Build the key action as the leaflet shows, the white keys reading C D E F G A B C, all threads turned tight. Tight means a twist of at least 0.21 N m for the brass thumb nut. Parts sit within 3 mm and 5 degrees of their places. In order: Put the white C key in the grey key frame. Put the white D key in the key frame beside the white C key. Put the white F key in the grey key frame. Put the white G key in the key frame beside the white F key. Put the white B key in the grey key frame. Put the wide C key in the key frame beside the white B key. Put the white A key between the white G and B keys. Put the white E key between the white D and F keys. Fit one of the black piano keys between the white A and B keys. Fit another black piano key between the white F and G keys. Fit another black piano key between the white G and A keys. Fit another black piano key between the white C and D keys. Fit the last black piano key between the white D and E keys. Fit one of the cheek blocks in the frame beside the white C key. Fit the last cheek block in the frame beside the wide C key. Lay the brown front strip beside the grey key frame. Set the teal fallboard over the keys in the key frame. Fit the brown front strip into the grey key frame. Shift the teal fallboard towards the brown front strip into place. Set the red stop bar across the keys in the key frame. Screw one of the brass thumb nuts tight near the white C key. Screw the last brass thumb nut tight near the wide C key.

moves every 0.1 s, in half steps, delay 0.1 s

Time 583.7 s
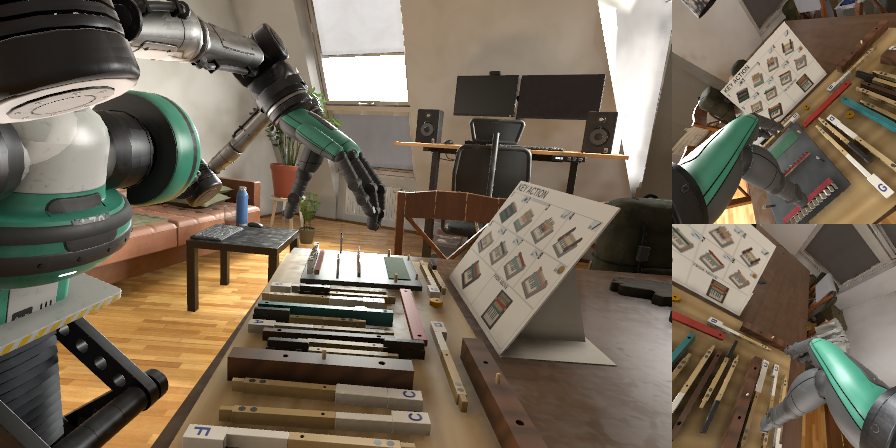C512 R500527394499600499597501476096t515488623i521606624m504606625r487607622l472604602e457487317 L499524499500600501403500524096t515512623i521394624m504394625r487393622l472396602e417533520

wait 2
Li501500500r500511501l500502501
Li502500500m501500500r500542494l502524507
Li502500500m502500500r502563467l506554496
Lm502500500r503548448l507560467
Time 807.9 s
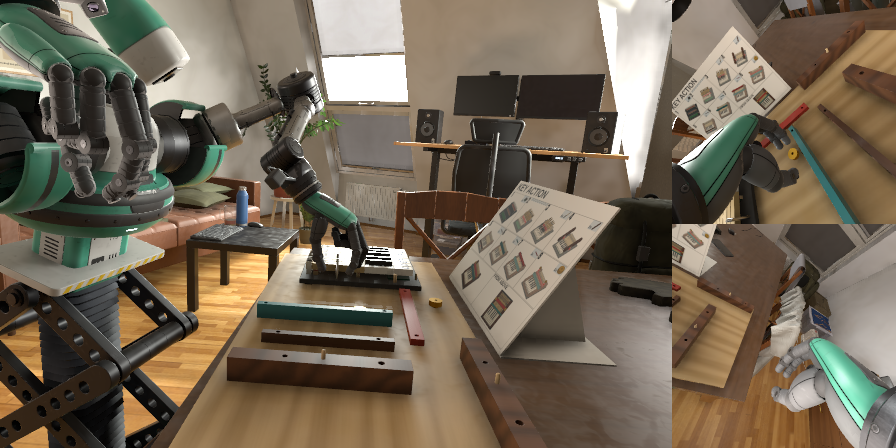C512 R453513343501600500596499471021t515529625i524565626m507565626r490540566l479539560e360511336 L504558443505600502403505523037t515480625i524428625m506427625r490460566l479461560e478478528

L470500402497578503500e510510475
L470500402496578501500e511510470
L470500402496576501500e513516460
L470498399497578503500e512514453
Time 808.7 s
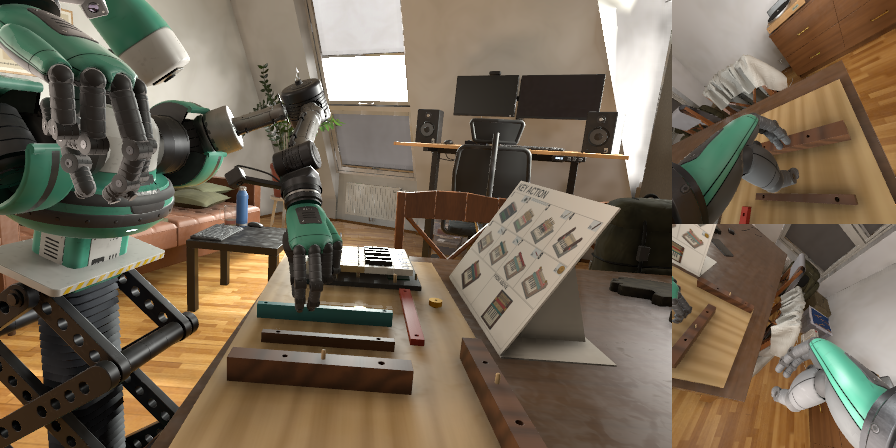C512 R453513342501600500596499471021t515529625i524565626m507565626r490540566l479539560e360511336 L492559403503600497475503597037t515480625i524428625m506427625r490460566l479461560e482484511

L483542438496546501500
L491554463498528501500
L498548483498512501500e503536479
L502530496
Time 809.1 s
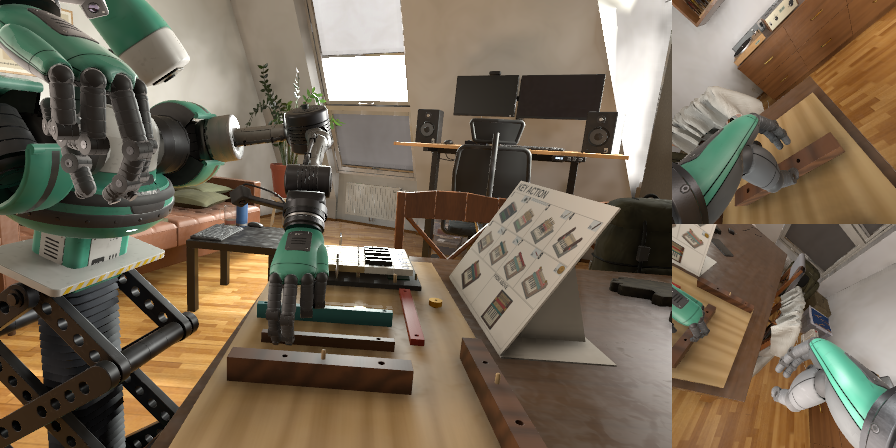C512 R453513342501600500596499471021t515529625i524565626m507565626r490540566l479539560e360511336 L489566392501600496503504600037t515480625i524428625m506427625r490460566l479461560e485498500

L501514502
hold
L501500502
hold
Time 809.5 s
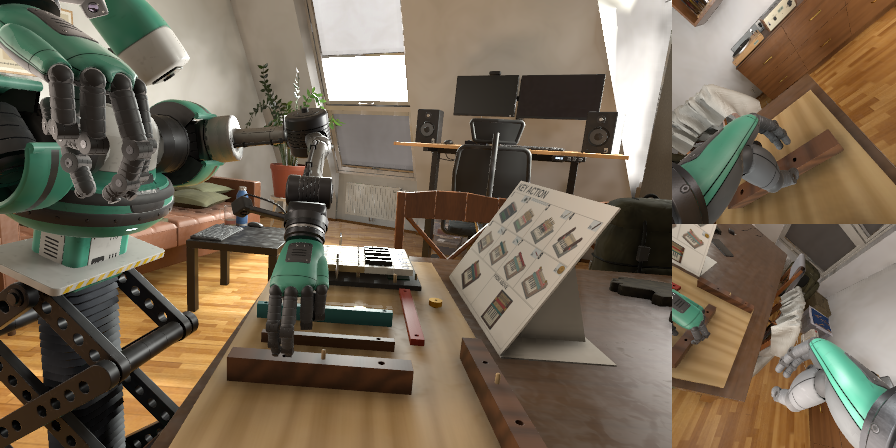C512 R453513342501600500596499471021t515529625i524565626m507565626r490540566l479539560e359511336 L489569392501600496503504600037t515480625i524428625m506427625r490460566l479461560e485500499

L500502500
L498512501
L500524503
L500532503501500502500
L501528502
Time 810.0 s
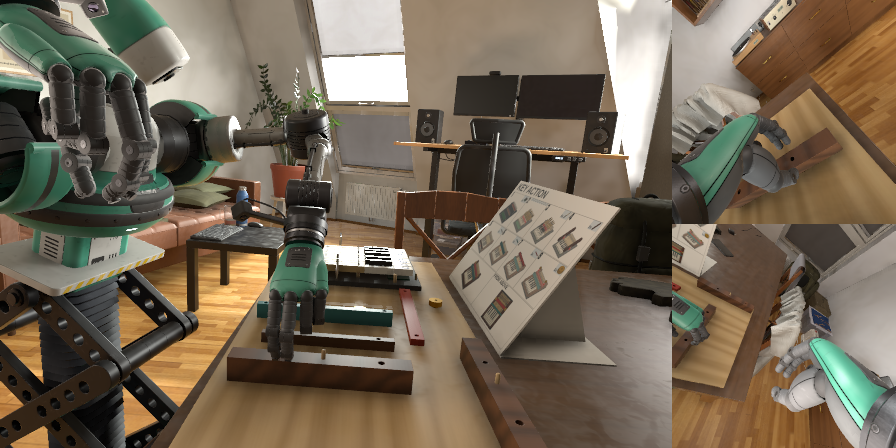C512 R453513342501600500596499471021t515529625i524565626m507565626r490540566l479539560e359511336 L489572393501600496503504600037t515480625i524428625m506427625r490460566l479461560e486501499

L500518500
hold
hold
Lt500499500m500501500
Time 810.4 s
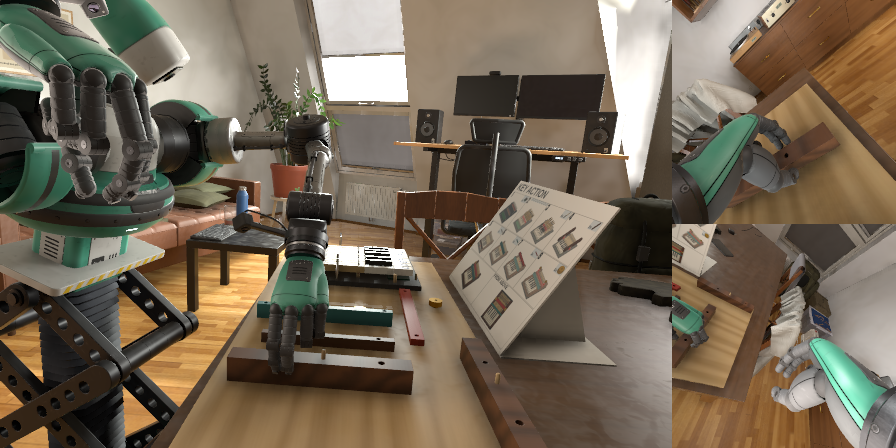C512 R453513342501600500596499471021t515529625i524565626m507565626r490540566l479539560e360511336 L489576393500600496503504600037t515480625i524428625m506427625r490460566l479461560e486503498

Lt500494500i500505500m500505500
Lm500505500
Lt500494500i500505500m500505500
Lt499494500i500505500m500506500
Lt500491497i500504499m500504498r500500499l500500499
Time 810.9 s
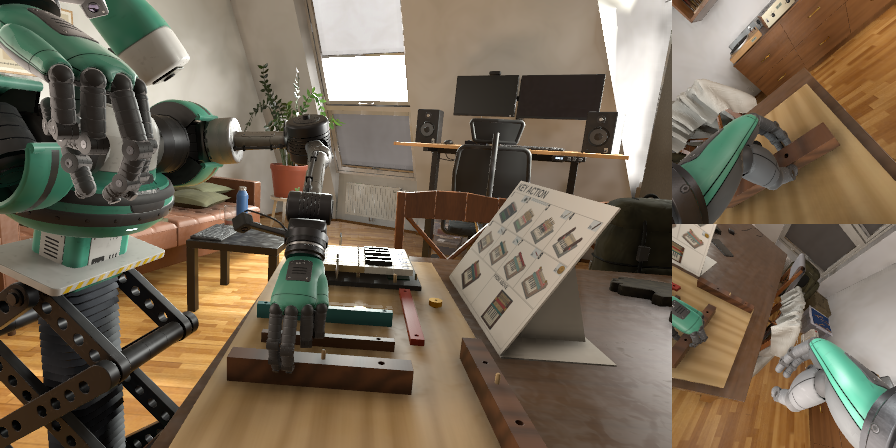C512 R453513342501600500596499471021t515529625i524565626m507565626r490540566l479539560e359511336 L489576393500600496503504600028t516475625i524432626m506431626r490460566l479461560e486503498

L498500501t502478493i499510497m500510496r500500497l500500498
Lt504465485i498516494m499516492l501500497
Lt504464484i498517494m499517492r500500497
L500486500i497518494m499518492r500500497l501499497
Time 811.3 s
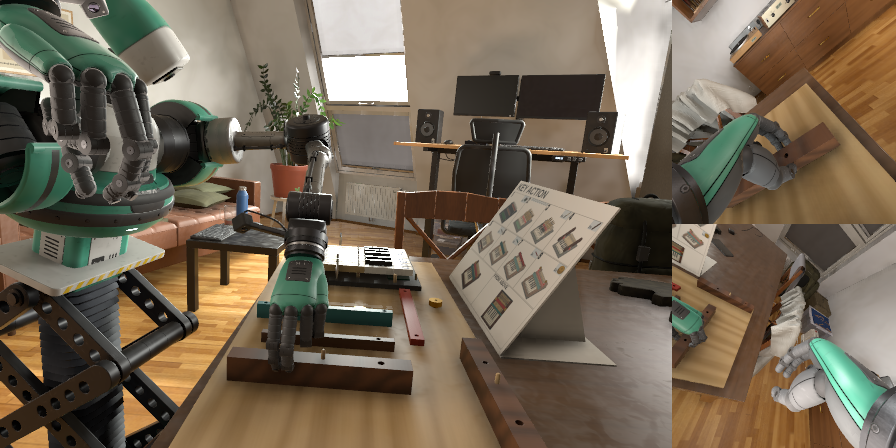C512 R453513342501600500596499471021t515529625i524565626m507565626r490540566l479539560e360511336 L489576393500600496503504600024t515472624i524433625m506433625r490460563l479461557e486503498

L500466500t504465485r500500497
L500432500r500500497l500500498e498466510
L500398503r500500497l500500498e496454517
L504386523e496450535
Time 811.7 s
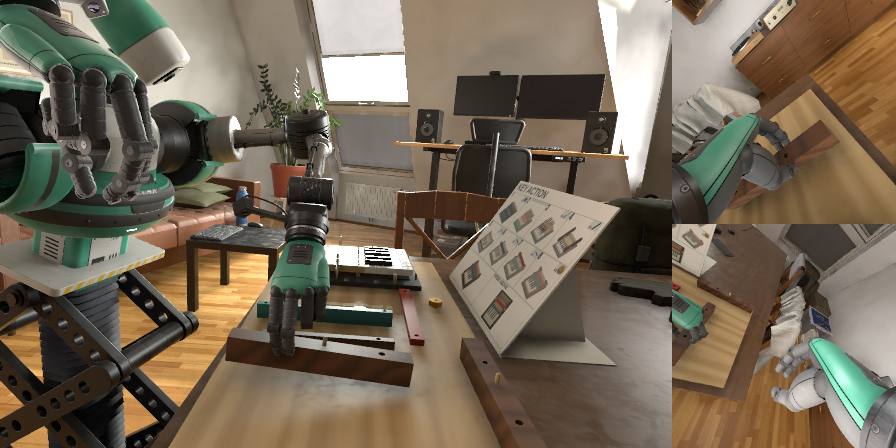C512 R453513342501600500596500471021t515529625i524565626m507565626r490540566l479539560e360511336 L489567393500600496503504600024t516472624i523433625m506433625r490460560l479461554e486501499

L509396556r500499498l500499498e496450565
L516430595500500497500
L522464622
L525490641500500497500r499499499l500499499e485504638
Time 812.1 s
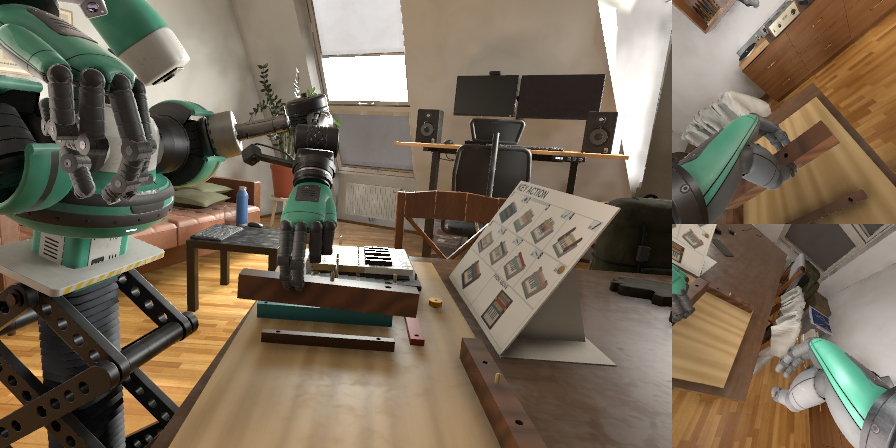C512 R453513342501600500596499471021t515529625i524565626m507565626r490540566l479539560e360511336 L491549406502600495503504600024t516472624i523433625m506433625r491459558l479460552e485491511

L526500648e474512634
L526500648502500499500e461518635
L524502646503500497500r500499499l500499499e450526631
L524502646502500496500e439530622
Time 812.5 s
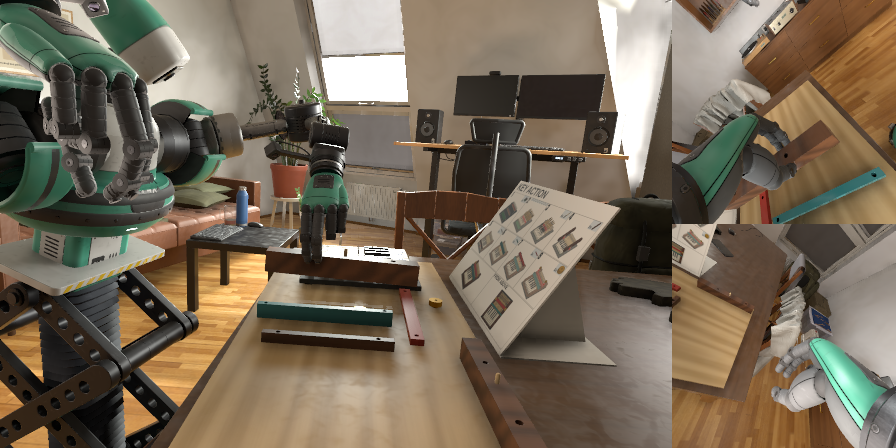C512 R453513343501600500596499471021t515529625i524565626m507565626r490540566l479539560e359511336 L496549434503600495503505600024t516472624i523433625m506433625r490458557l478459551e480493539

L526502648e429536616
L526500648500500497500e419538605
L526500648e414538594
L524500643503500497500e416534577
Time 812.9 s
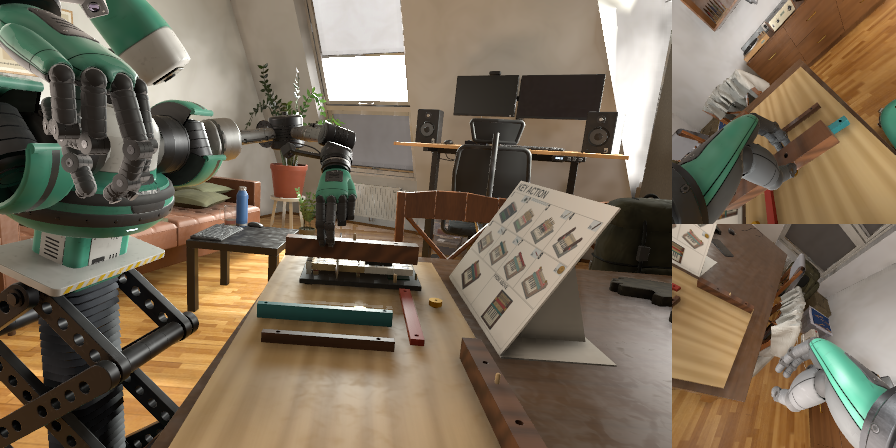C512 R453513343501600500596499471021t515529625i524565626m507565626r490540566l479539560e360511336 L501549464506600495503505600024t516472624i523433625m506433625r490458556l478458551e466500562

L525502638503500497500e419532563
L523504621
L518508599502500499500
L511518565
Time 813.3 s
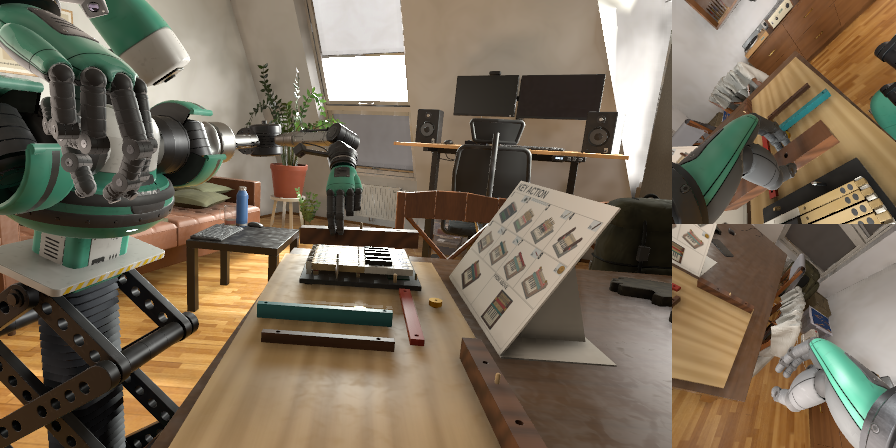C512 R453513343501600500596499471021t515529625i524565626m507565626r490540566l479539560e360511336 L505550490508600495502505600024t516472624i523433625m506433625r490458556l478458551e449507575

L505528533
L502528511
hold
hold
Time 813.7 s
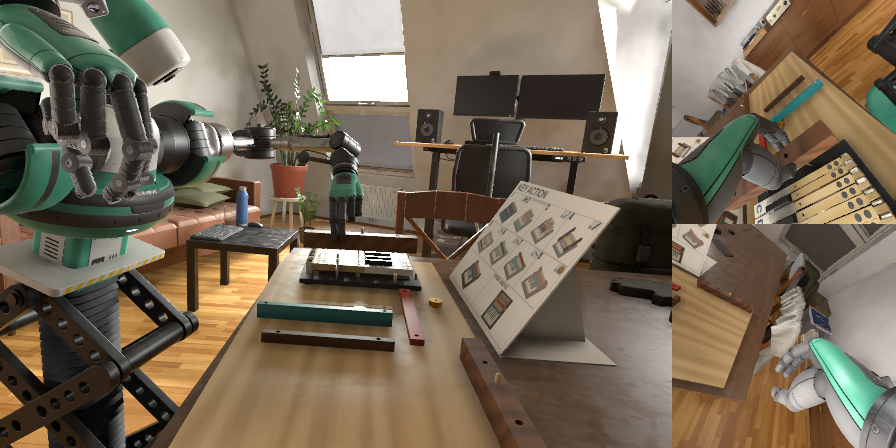C512 R453513342501600500596500471021t515529625i524565626m507565626r490540566l479539560e360511336 L506554496508600496502504600024t516472624i523433625m506433625r490458556l478458551e445509578

hold
L500500500
L500502500502502499500
L502506499503504500500
L500508500504504502500
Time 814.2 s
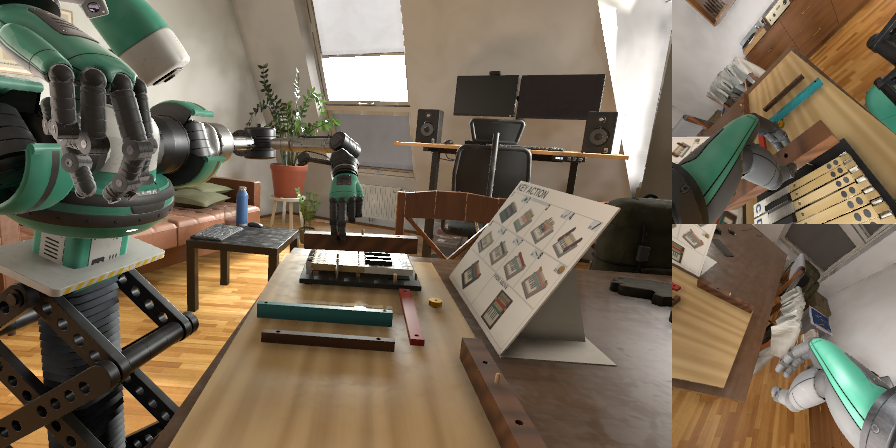C512 R453513343501600500596499471021t515529625i524565626m507565626r490540566l479539560e360511336 L506555496508600496503503600024t516472624i523433625m506433625r490458556l478458551e445509578

L500508500
L500506500503502500500
L500504503t502465485r500499500
L497504500
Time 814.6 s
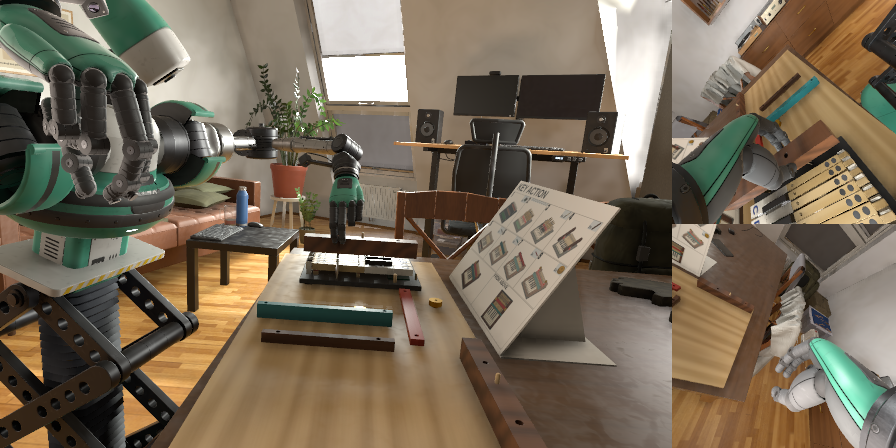C512 R453513343501600500596499471021t515529625i524565626m507565626r490540566l479539560e360511336 L506557496507600498505501600024t516472624i523433625m506433625r490458556l478458551e446509577

L497502497
L502500496
L506500500
L501502504
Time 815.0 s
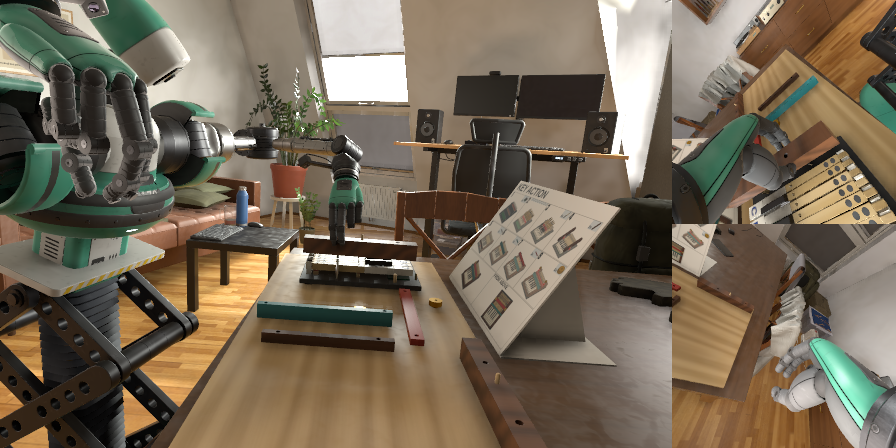C512 R453513343501600500596499471021t515529625i524565626m507565626r490540566l479539560e360511336 L506557496507600499505501600024t515472624i523433625m506433625r490457556l478458551e447509577

L495502504
L496506501
L500510500
L500510500
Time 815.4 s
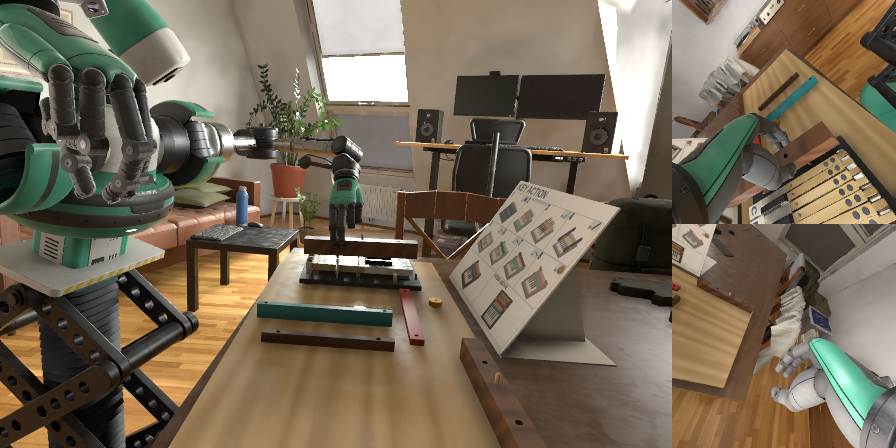C512 R453513342501600500596499471021t515529625i524565626m507565626r490540566l479539560e360511336 L506558496507600499505501600024t515472624i523433625m506433625r490457556l478458551e446509577

L497508500
L499506498
L504502499
L504500502
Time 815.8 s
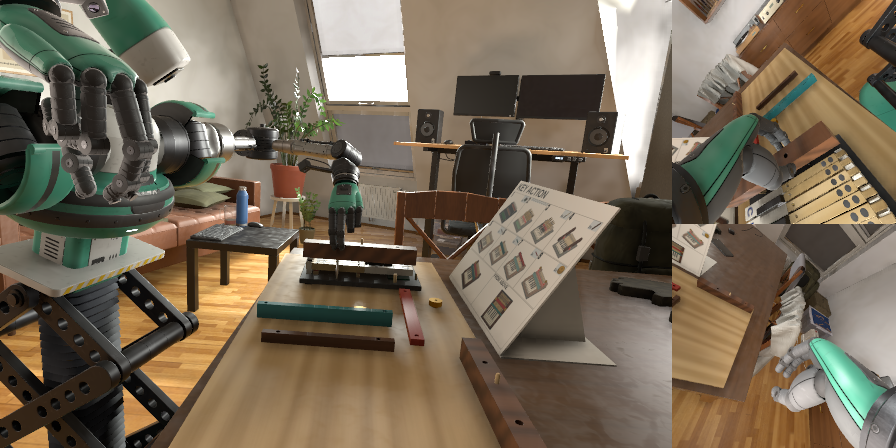C512 R453513342501600500596499471021t515529625i524565626m507565626r490540566l479539560e360511336 L506560496507600499505501600024t515472624i523433625m506433625r490457556l478458551e447509577

L500500503
L496500501
L496500498
L502500499
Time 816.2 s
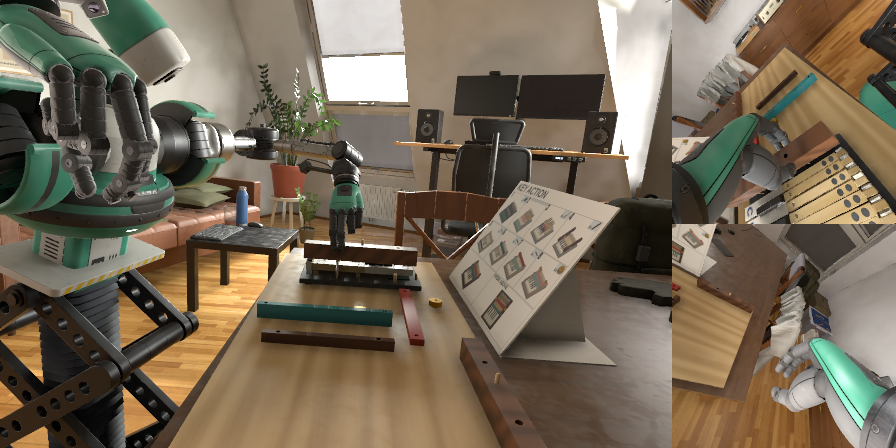C512 R453513342501600500596499471021t515529625i524565626m507565626r490540566l479539560e360511336 L506561496507600499505501600024t515472624i523433625m506433625r490457556l478458551e447509577

L506500500
L503502500
L497504500
hold
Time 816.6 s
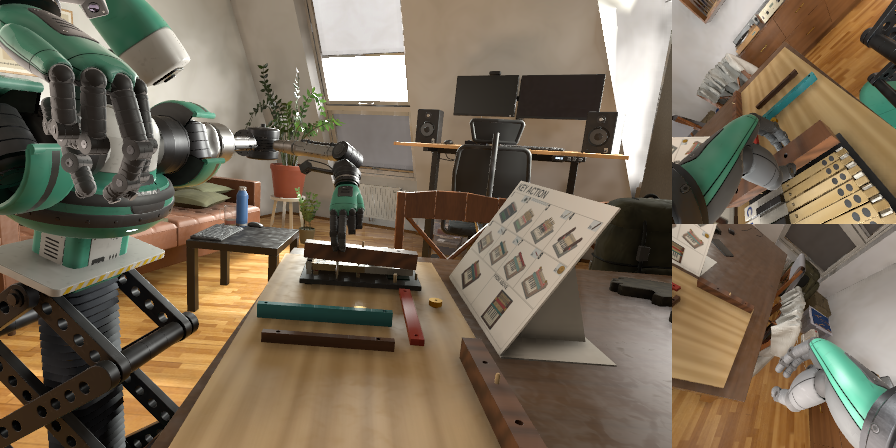C512 R453513342501600500596499471021t515529625i524565626m507565626r490540566l479539560e360511336 L507561496507600499505501600024t515472624i523433625m506433625r490457556l478458551e447509577

hold
hold
L498510501497498500500
L498520501497496500500
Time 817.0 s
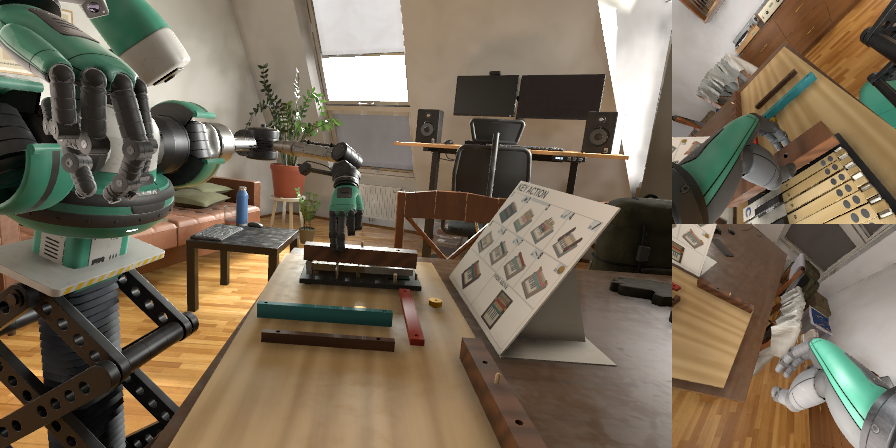C512 R453513343501600500596499471021t515529625i524565626m507565626r490540566l479539560e360511336 L506562496507600499505501600024t515472624i523433625m506433625r490457556l478458551e447509577

L498526501497494500500
L499522498
L499516498499496498500
L497510500t504465485i499518494
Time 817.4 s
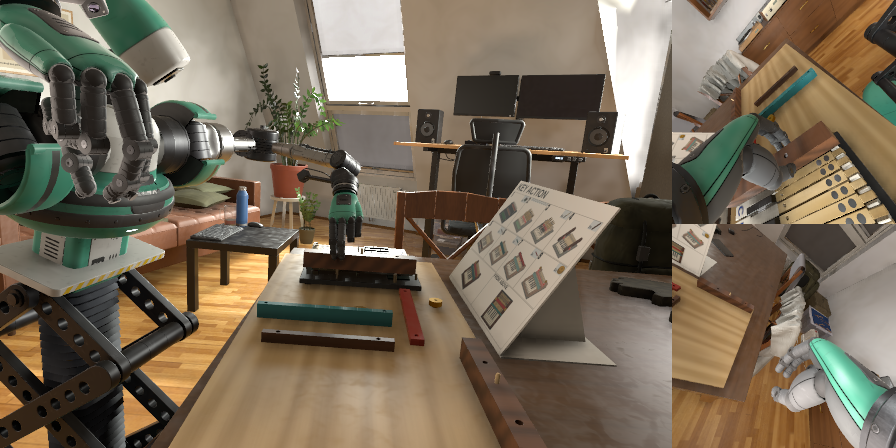C512 R453513343501600500596499471021t515529625i524565626m507565626r490540566l479539560e360511336 L506566496507600497502503600024t515472624i523433625m506433625r490457556l478458551e446510577

L498504501
L497502500
L500500500
L502500499
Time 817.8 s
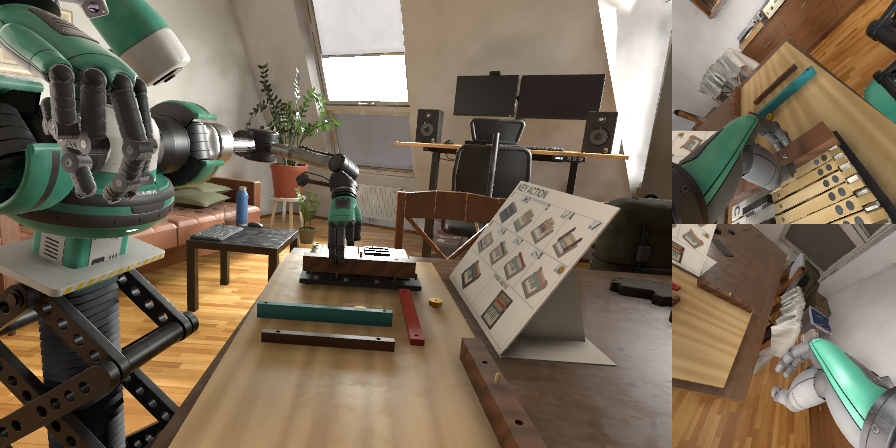C512 R453513343501600500596499471021t515529625i524565626m507565626r490540566l479539560e360511336 L506568496507600497501503600024t515472624i525433625m506433625r490457556l478458551e446510578

L500500500
L497502500
hold
L497502500
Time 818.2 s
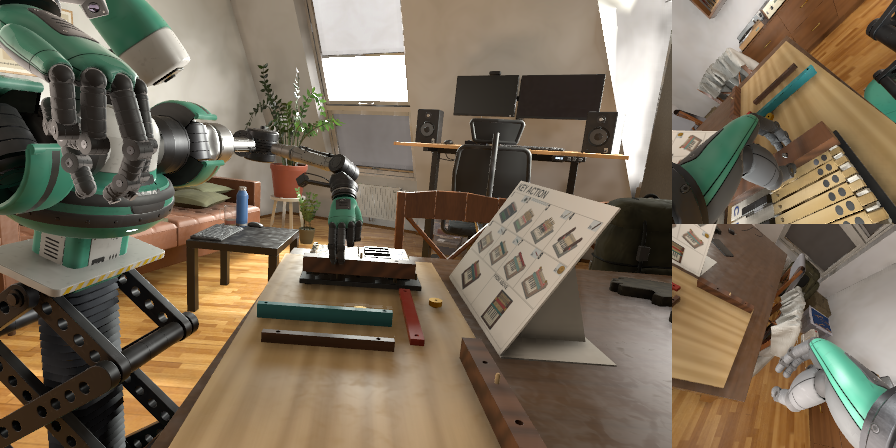C512 R453513342501600500596499471021t515529625i524565626m507565626r490540566l479539560e360511336 L506568496507600497501503600024t515472624i525433625m507433625r490457556l478458551e446511577

L500504500
L500508500
L500510500t505465485
L500510500
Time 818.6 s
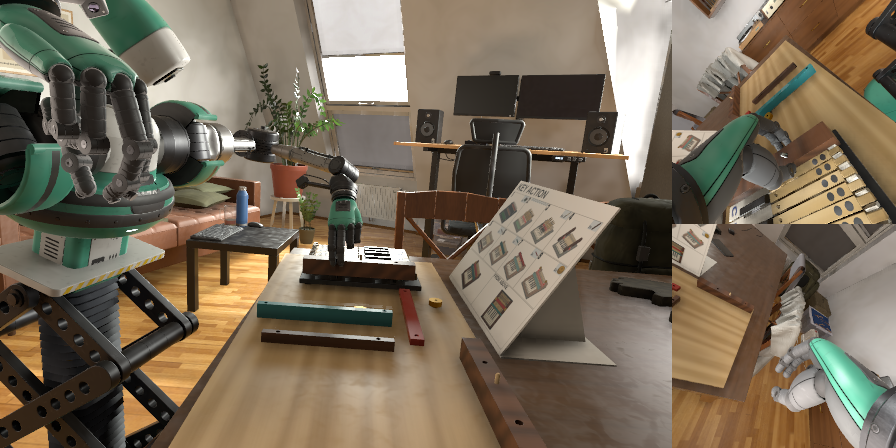C512 R453513343501600500596499471021t515529625i524565626m507565626r490540566l479539560e360511336 L506570496507600497501503600024t515472624i525433625m507433625r490457556l478458551e446511577

L500506500
hold
hold
L498496501
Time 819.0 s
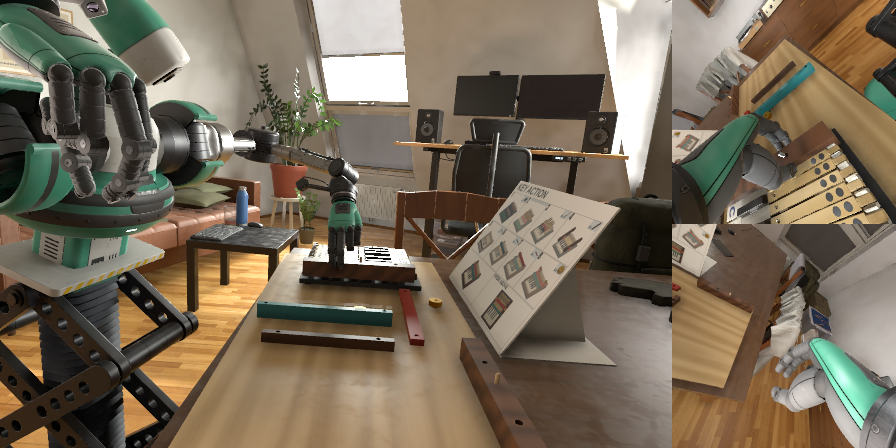C512 R453513342501600500596499471021t515529625i524565626m507565626r490540566l479539560e360511336 L506571496507600497501502600024t516472624i525433625m507433625r490457556l478458551e446511577

L498488501
L500480500
L499476498
L497476500
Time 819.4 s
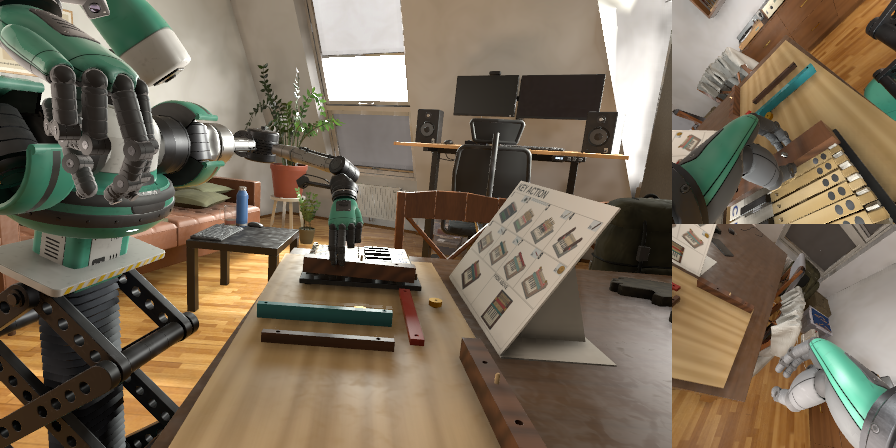C512 R453513343500600500596500471021t515529625i524565626m507565626r490540566l479539560e360511336 L506569496507600497501502600024t515472624i525433625m507433625r490457556l478458551e446511577

L497474500
L497474500
L497478497499500498500
hold
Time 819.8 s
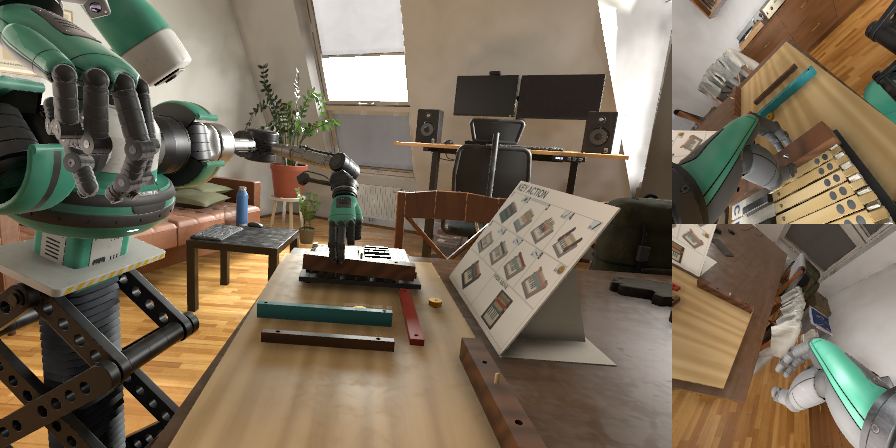C512 R453513343500600500596500471021t515529625i524565626m507565626r490540566l479539560e360511336 L506567497507600497501503600024t516472624i525434625m507433625r490457556l478458551e445511578

hold
hold
hold
L497486500
L494482500502500496500
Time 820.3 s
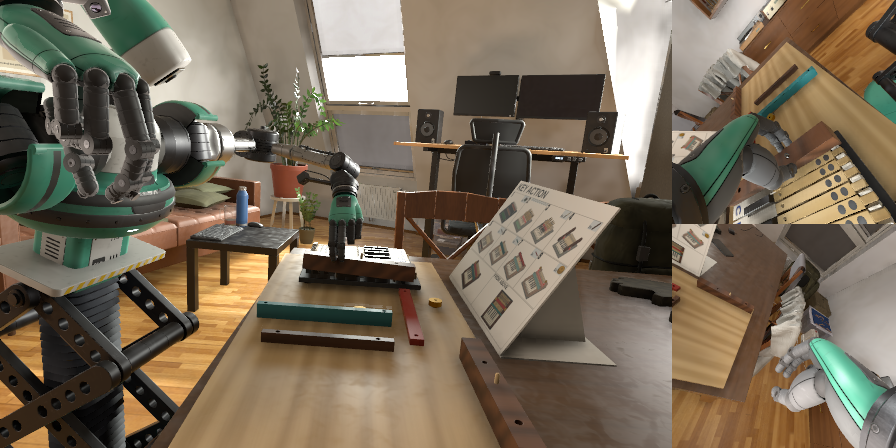C512 R453513343500600500596500471021t515529625i524565626m507565626r490540566l479539560e360511336 L506567496507600497501503600024t516472624i525434625m506433625r490457556l478458551e446510578

L494478500502500493500
L493476501502500493500
L493478501500500494500t506464485
L494500502t502485493i498509498m500506499
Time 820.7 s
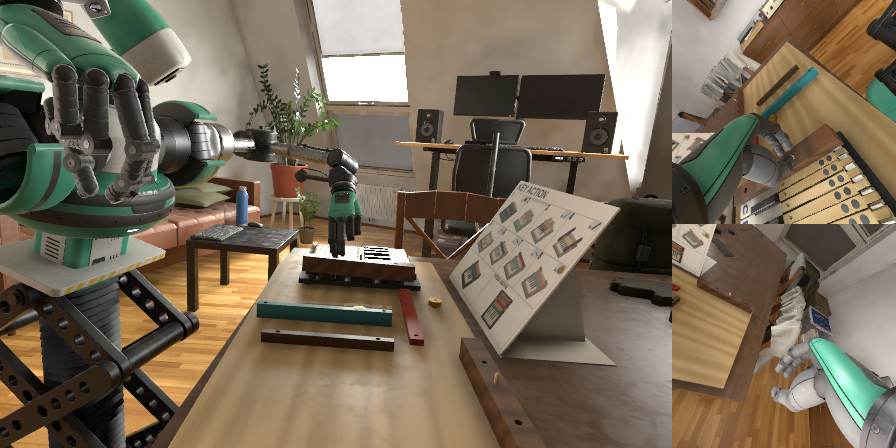C512 R453513343501600500596500471021t515529625i524565626m507565626r490540566l479539560e360511336 L506564496510599498501502600000t517451618i523444622m506446620r490457556l478458551e444510578

L498508501i498511497
L498508501t497516507i500496502m501492506r500503510l501503509
Lt498511507i500500502m500496506
Lm500498504
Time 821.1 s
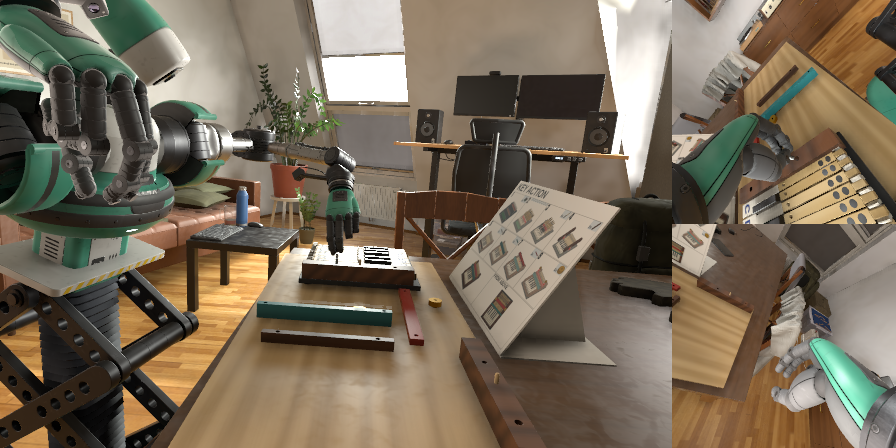C512 R453513343500600500596500471021t515529625i524565626m507565626r490540566l479539560e360511336 L505564496511599498502502600000t517451619i524442624m506448621r490458559l478459553e443511578

L500498500t499500502i500504501m500503501
R500500500 Lt499500500i500502500m501500500
L500490500t500509500i500495500m500492500
L500478500t500517500i500488500m500486500
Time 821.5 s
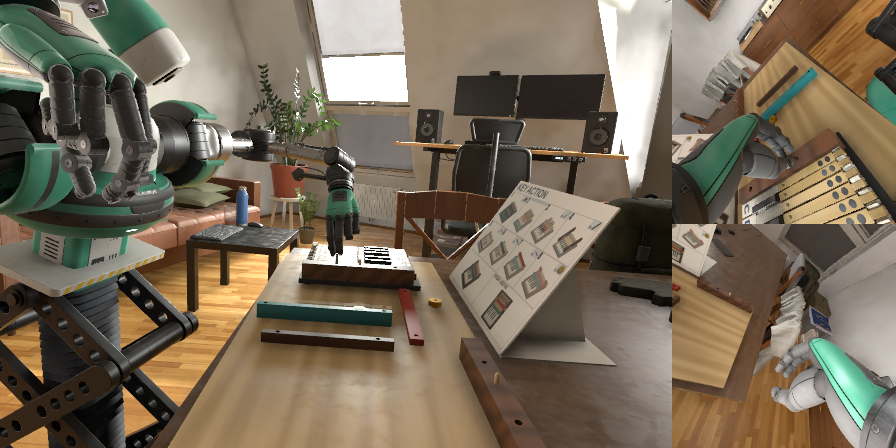C512 R453513342501600500596499471021t515529625i524565626m507565626r490540566l479539560e360511336 L505564497511599498502502600000t515459625i523444626m506446625r490460566l479461560e443511578

L500472500t500518500i500485500m500484500
L500472500
L498480501t500505500
hold
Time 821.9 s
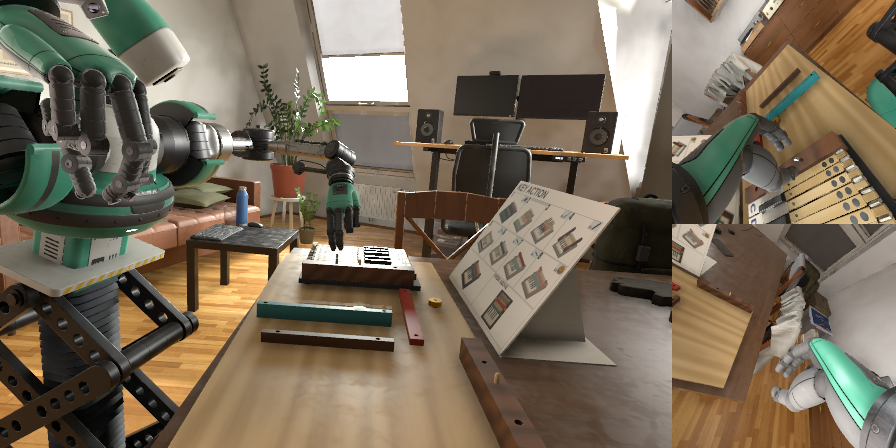C512 R453513342501600500596499471021t515529625i524565626m507565626r490540566l479539560e360511336 L505559496511599498502502600034t515478625i523429626m507429625r490460566l479461560e443510579

hold
hold
B501498501
B505490508
B512476519
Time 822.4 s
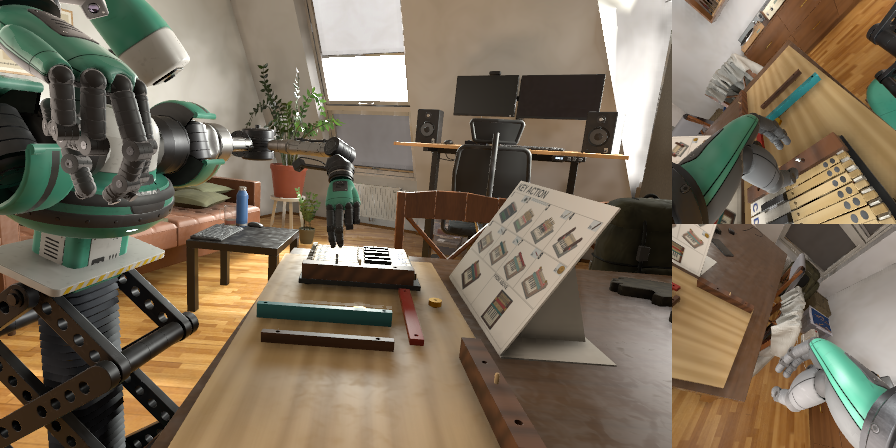C512 R453513342501600500596499471021t515529625i524565626m507565626r490540566l479539560e360511335 L505558497511599498502502600037t515479625i523428626m507427625r490460566l479461560e443510578

B520462529
B525453536
B527450539
L502500499 B525453537
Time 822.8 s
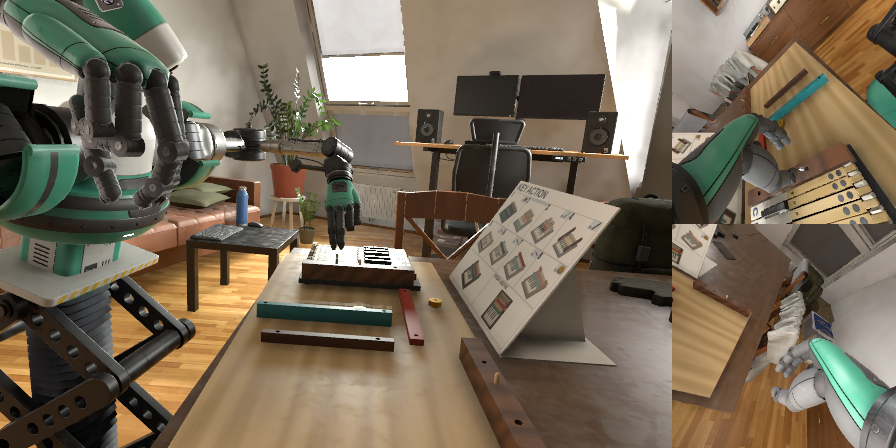C512 R464513333501600500597499477021t515529625i524565626m507565626r490540566l479539560e372511320 L505558491511599499494502600037t515479625i523428626m507427625r490460566l479461560e438510568

B521462530
B514475520
hold
hold
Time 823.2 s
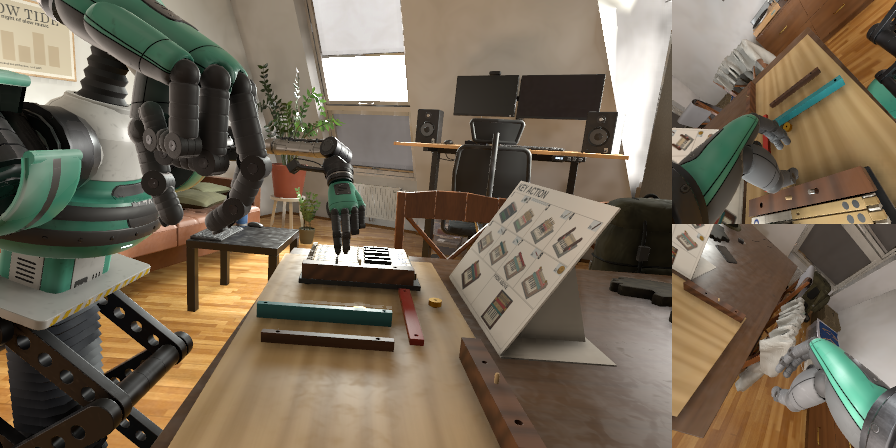C512 R479514323500600501599500486021t515529625i524565626m507565626r490540566l479539560e388511302 L507558483511599500486501599037t515479625i523428626m507427625r490460566l479461560e433510555

hold
hold
hold
hold
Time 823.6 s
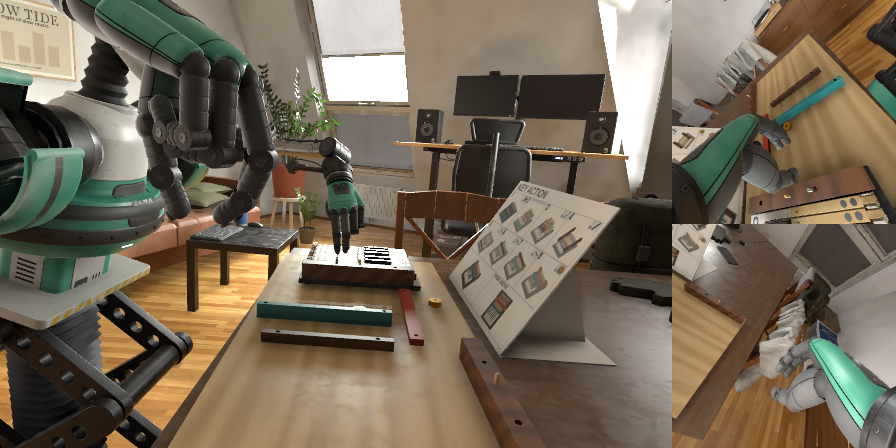C512 R479513324501600500599499486021t515529625i524565626m507565626r490540566l479539560e389511302 L506558484512599500486502599037t515479625i523428626m507427625r490460566l479461560e432510555

hold
hold
L510500484500492500500
L524500458498482501500
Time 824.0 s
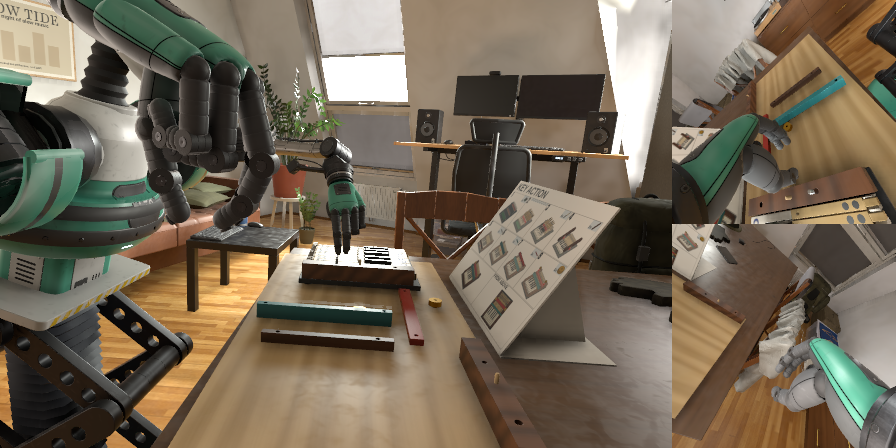C512 R479513323501600500599499486021t515529625i524565626m507565626r490540566l479539560e389511302 L507558484511599500486502599037t515479625i523428626m507427625r490460566l479461560e432510555

L543500422500466503500
L559500398498454504500
L570498380498444504500
L577498372497440503500e617466427
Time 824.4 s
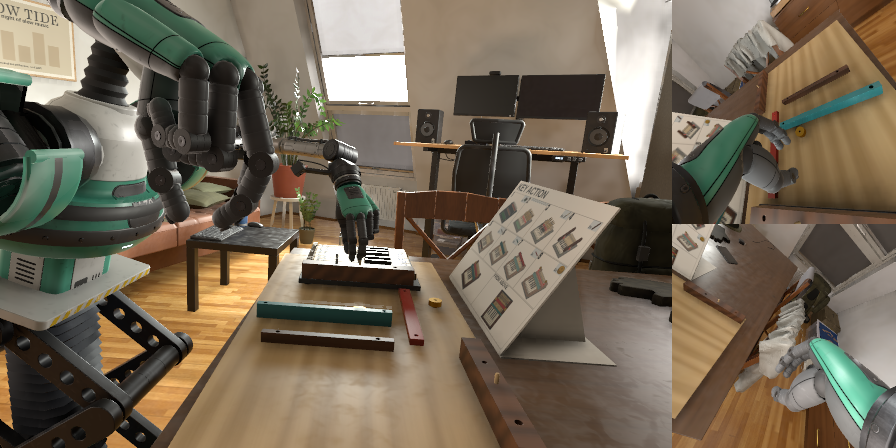C512 R479513323501600500599499486021t515529625i524565626m507565626r490540566l479539560e389511302 L515559471509600502466501594037t515479625i523428626m507427625r490460566l479461560e444508551

L577498366497440503500
L577498366496440501500
L577498366497438500500
L578498368496438498500e591482362
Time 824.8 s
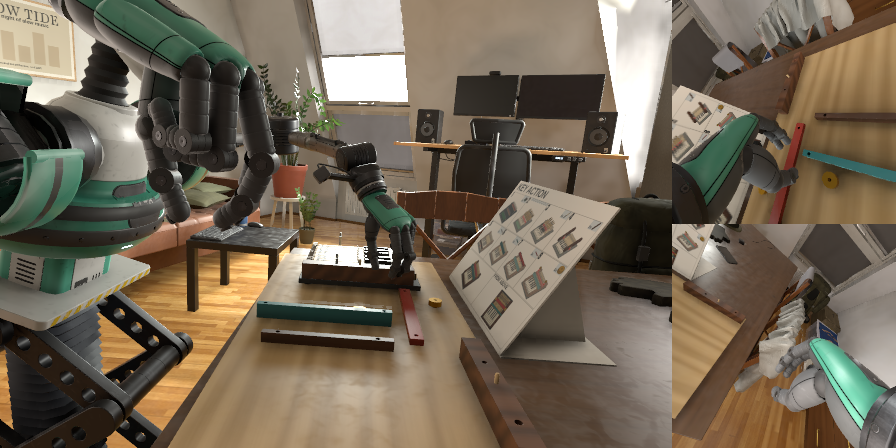C512 R479513323501600500599499486021t515529625i524565626m507565626r490540566l479539560e389511302 L530559445504600503431501573037t515479625i523428626m507427625r490460566l479461560e468502533

L578498368496438498500e577486348
L578498368496438498500e559492337
L577498369495440497500e543504324
L572504379495444497500e523516326
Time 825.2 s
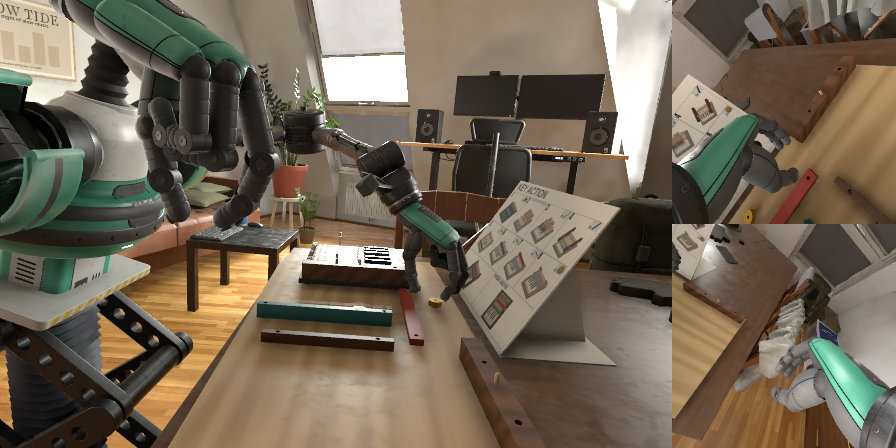C512 R479513323501600500599499486021t515529625i524565626m507565626r490540566l479539560e389511302 L546558419502600501407501538037t515479625i523428626m507427625r490460566l479461560e484499503

L558526402496454495500e506530346
L542548426497466497500e492540379
L523552459497480497500
L511544485
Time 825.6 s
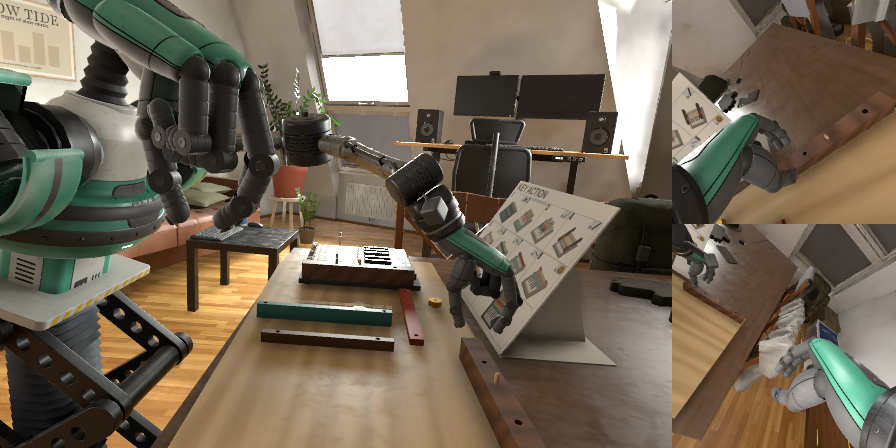C512 R479513323501600500599499486021t515529625i524565626m507565626r490540566l479539560e389511302 L558563398502600499400502507037t515479625i523428626m507427625r490460566l479461560e486504473

L504524499
hold
hold
hold
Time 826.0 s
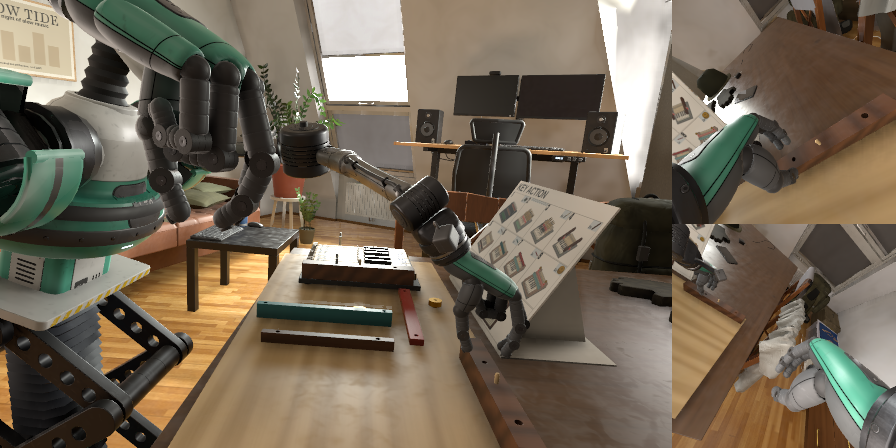C512 R479513323501600500599499486021t515529625i524565626m507565626r490540566l479539560e389511302 L559569396503600499400503503037t515479625i523428626m507427625r490460566l479461560e486508468

L501508502503498500500
L503518503
L501524502
L500524500
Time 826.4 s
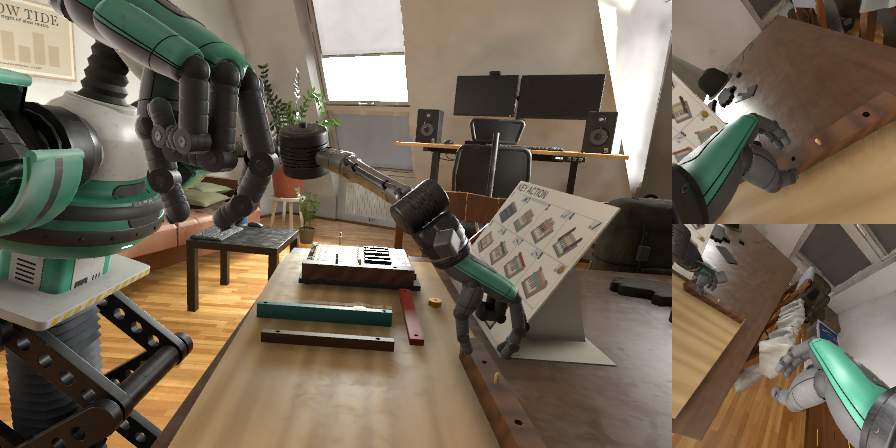C512 R479513323501600500599499486021t515529625i524565626m507565626r490540566l479539560e389511302 L559571397503600500400503502037t515479625i523428626m507427625r490460566l479461560e486509467

L499522498
L500520500
L500512500
hold
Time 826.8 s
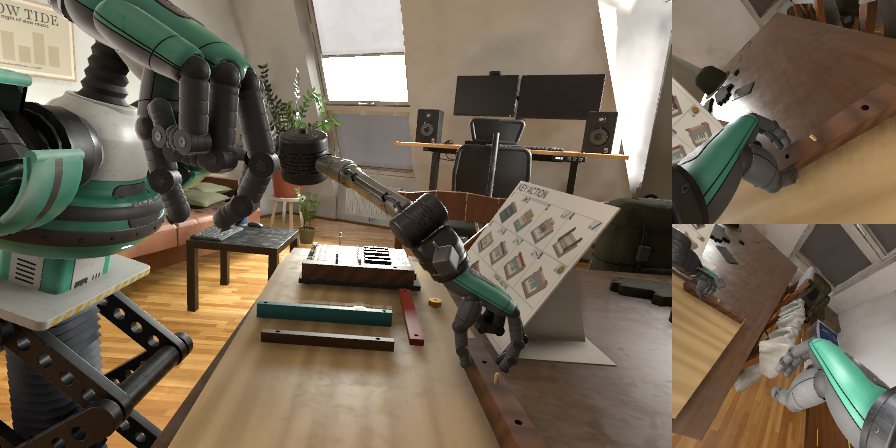C512 R479513323501600500599499486021t515529625i524565626m507565626r490540566l479539560e389511302 L559576397503600500400503502037t515479625i523428626m507427625r490460566l479461560e486511467

hold
hold
Lt500493500i500506500m500505500
hold
Lt500493500i500506500m500505500
